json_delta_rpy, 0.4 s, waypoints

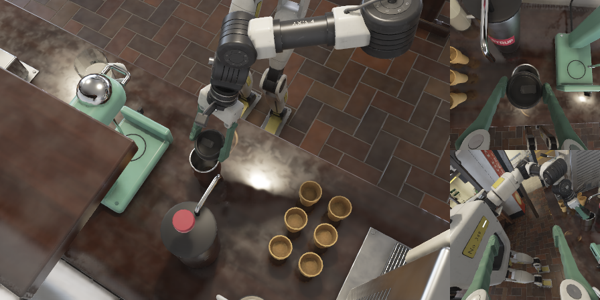R 387 -119 533, -24 87 -42, 94 10 -34, 124. L 641 198 197, 41 -6 -91, -15 -99 0, 79. Camera 971 507 1189, -31 -25 -92, -51 86 -6

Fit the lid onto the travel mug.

{"right": {"position": {"x": 0.4, "y": -0.1, "z": -0.1}}, "left": {"position": {"x": 24.9, "y": -5.9, "z": -8.4}, "rotation": {"roll": -0.4, "pitch": -0.5, "yaw": 0.0}, "grip": 0.51}}
